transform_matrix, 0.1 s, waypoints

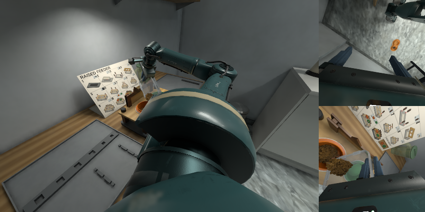R 341 -680 252, 44 -36 -82, 57 -59 57, 12. L 242 410 274, 1 0 -100, -98 -18 -1, 110. Base. Head -73 37. Camera 55 -83 538, 24 -76 -60, -95 -30 0
right matrix: 0.693 0.571 0.440 0.341 0.719 -0.593 -0.363 -0.680 0.054 0.568 -0.821 0.252; gripper: 0.012
left matrix: 0.177 -0.984 0.007 0.242 -0.984 -0.177 0.001 0.410 0.000 -0.007 -1.000 0.274; gripper: 0.110
base: 0.000 0.000 0.000
head: -1.268 0.648

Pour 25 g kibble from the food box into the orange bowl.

right matrix: 0.686 0.541 0.486 0.335 0.688 -0.700 -0.191 -0.698 0.237 0.466 -0.853 0.249; gripper: 0.000
left matrix: 0.177 -0.984 0.007 0.242 -0.984 -0.177 0.001 0.410 0.000 -0.007 -1.000 0.275
head: -1.257 0.648
